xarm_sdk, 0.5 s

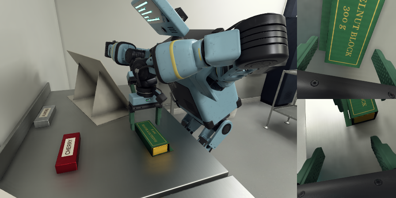R 352 138 101, -1 67 -74, 100 0 -1, 78. L 399 261 46, 1 -1 -100, 100 2 1, 90. Base. Camera 596 773 371, -35 -86 -38, -93 37 1
right.set_servo_cartesian([351.8, 137.6, 101.4, -179.2, -42.4, 89.6])
right.set_gripper_position(601)
left.set_servo_cartesian([399.1, 261.1, 45.9, 179.6, 0.6, 91.0])
left.set_gripper_position(697)
base.move(0.0, 0.0, 0.0)

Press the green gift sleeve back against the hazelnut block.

right.set_servo_cartesian([351.6, 137.7, 101.4, -179.2, -42.4, 89.6])
left.set_servo_cartesian([381.7, 261.9, 140.3, 179.7, 0.6, 91.0])
left.set_gripper_position(774)
base.move(-0.1, 0.1, 0.0)
